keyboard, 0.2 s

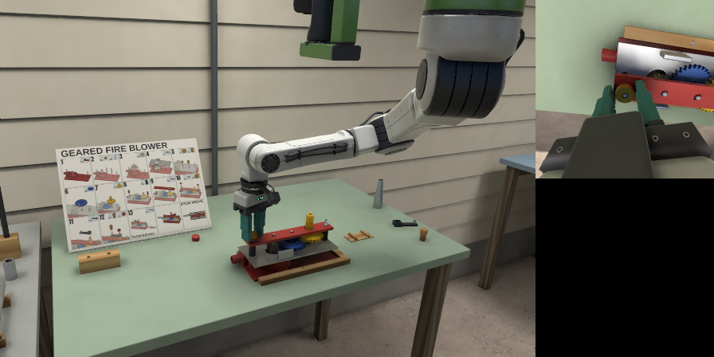R -21 501 980, 0 100 0, 70 0 71, 33. Base. Camera 609, 1 33 94, 100 -4 0

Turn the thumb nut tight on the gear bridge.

> q23
